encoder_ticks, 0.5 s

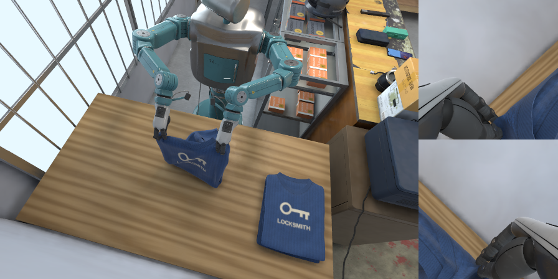R joints 118 20 -98 68 67 -62 55, 723 -118 267, 21 0 -98, 98 1 21, 0, tips 12 39 125, 22 48 125, 1 51 124. L joints 119 21 -98 69 67 -63 56, 721 119 268, 21 0 -98, -98 0 -21, 1, tips 15 -35 125, 21 -51 126, 3 -50 128. Torso joints 227. Base. Camera 1117 143 1045, -48 -9 -87, -25 97 4
3395,2278,937,2819,2812,1339,2672,0,12,39,125,22,48,125,1,51,124,3402,2281,929,2830,2812,1333,2688,1,15,-35,125,21,-51,126,3,-50,128,227,0,0,2048

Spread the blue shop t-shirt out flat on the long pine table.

3397,2277,938,2818,2813,1338,2671,0,21,80,102,17,22,110,5,40,118,3403,2282,929,2831,2811,1333,2689,29,15,-19,124,21,-75,127,4,-76,126,227,0,0,2048
